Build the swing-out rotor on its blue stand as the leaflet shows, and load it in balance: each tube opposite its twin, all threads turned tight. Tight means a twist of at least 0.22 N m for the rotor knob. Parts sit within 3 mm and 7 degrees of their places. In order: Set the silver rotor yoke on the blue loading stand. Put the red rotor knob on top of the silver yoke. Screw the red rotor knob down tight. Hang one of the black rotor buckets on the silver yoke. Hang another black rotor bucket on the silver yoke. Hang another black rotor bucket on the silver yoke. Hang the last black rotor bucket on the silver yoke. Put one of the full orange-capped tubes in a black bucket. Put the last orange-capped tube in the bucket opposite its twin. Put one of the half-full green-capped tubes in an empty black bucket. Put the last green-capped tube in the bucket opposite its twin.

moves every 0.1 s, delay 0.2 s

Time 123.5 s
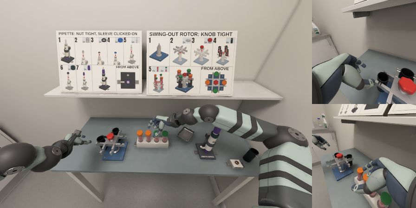C535 R495603336440574469453499588033t512508604i512571605m505536562r492533555e596572299 L412612329535576555584500447026t512487604i512433605m505464562r492467555e378554240 E488535

R548492475501496499500
R548494474500497499500
R548496474500497498500
R548498474501497498500
R548500474
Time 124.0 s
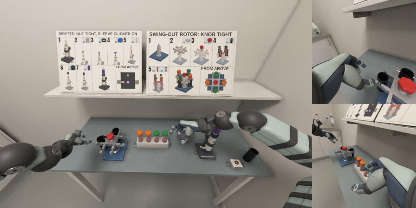C535 R520599323444575466448499585033t512508604i512571605m505536562r492533555e614575277 L412612330535576555584500446026t512487604i512433605m505464562r492467555e378554240 E488535

R548503474500499499500
R548506475500500498500e508514458
R549509478501502498500
R550513481501504498500
R548519486500507499500
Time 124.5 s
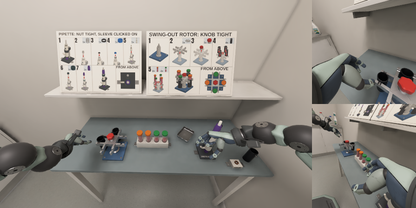C535 R549602308446577466446499584033t512508604i512571605m505536562r492533555e622584252 L411612330535576555584500447026t512487604i512433605m505464562r492467555e378554240 E488535

R547524491500511499500
R544526499500515498500
R541528506500518498500
R535527513500519498500
R530525518500519498500
